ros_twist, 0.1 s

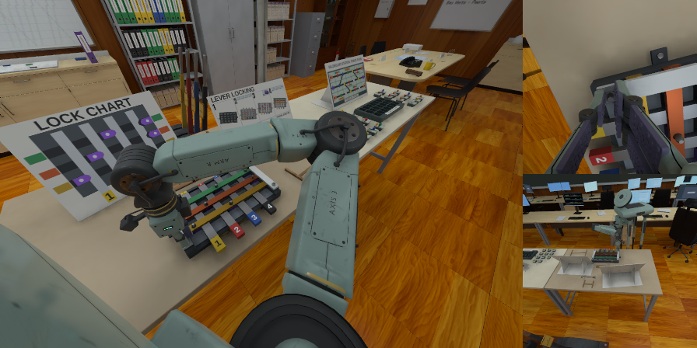R 337 322 69, 0 0 -100, 63 78 0, 11. Base. Camera 230 37 514, 65 32 -68, 44 -90 0

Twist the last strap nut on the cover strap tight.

twist: {linear: {x: -0.004, y: 0.002, z: -0.001}, angular: {x: 0.00, y: 0.00, z: -2.20}}
gripper: {position: 0.000}
cmd_vel: {linear: {x: 0.000, y: 0.000}, angular: {z: 0.00}}
